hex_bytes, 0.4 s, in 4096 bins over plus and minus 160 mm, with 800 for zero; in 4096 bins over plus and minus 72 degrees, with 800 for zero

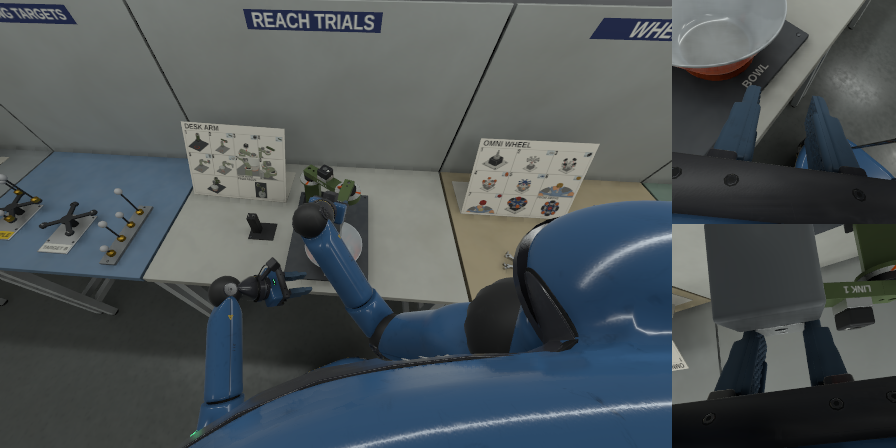R 4 558 470, 26 63 73, -94 0 33, 34. L -96 699 280, 75 57 33, 39 0 -92, 40. Base. Camera 811, 0 82 58, 100 0 0

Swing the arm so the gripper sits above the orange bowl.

7FB7FF7FC80080080057C800800800800800800937800800800
